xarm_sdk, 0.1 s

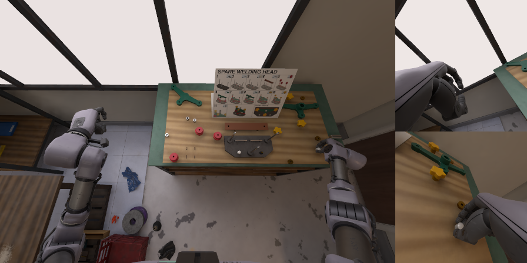R 434 -703 25, 0 0 -100, 86 -50 0, 14, tips 15 31 125, 21 58 125, 5 61 125, -11 40 66, -27 38 60. L 470 380 311, 33 7 -94, -92 -19 -34, 4, tips 15 -32 108, 22 -60 109, 5 -44 74, -11 -40 66, -27 -38 59. Base. Head 0 69. Camera 216 0 854, 36 0 -93, 0 -100 0
right.set_servo_cartesian([434.4, -702.7, 24.8, 180.0, 0.2, 59.8])
right.set_gripper_position(122)
right.move_thumb(15.0, 30.7, 124.6)
right.move_index(21.4, 58.3, 125.4)
right.move_middle(5.0, 60.7, 125.1)
right.move_ring(-11.3, 40.2, 65.9)
right.move_little(-27.1, 37.7, 59.5)
left.set_servo_cartesian([470.2, 379.8, 311.1, -160.1, 0.0, -78.4])
left.set_gripper_position(38)
left.move_thumb(15.1, -32.5, 108.0)
left.move_index(22.1, -59.9, 109.4)
left.move_middle(5.0, -43.6, 73.9)
left.move_ring(-11.3, -40.1, 65.7)
left.move_little(-27.1, -37.6, 59.3)
base.move(0.0, 0.0, 0.0)
head.move(0.1, 68.6)

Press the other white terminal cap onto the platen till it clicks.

right.set_servo_cartesian([434.3, -702.6, 24.7, 179.9, 0.3, 59.9])
right.set_gripper_position(107)
right.move_thumb(15.1, 30.5, 124.4)
right.move_index(21.4, 53.3, 125.4)
right.move_middle(5.0, 61.1, 125.7)
right.move_ring(-11.5, 40.5, 65.2)
right.move_little(-27.1, 37.7, 59.6)
left.set_gripper_position(34)
left.move_thumb(15.2, -32.5, 108.0)
left.move_index(21.8, -60.1, 109.4)
left.move_middle(5.0, -43.6, 74.0)
left.move_ring(-11.4, -40.3, 65.3)
left.move_little(-27.3, -37.6, 58.9)
base.move(-0.1, 0.1, 0.0)
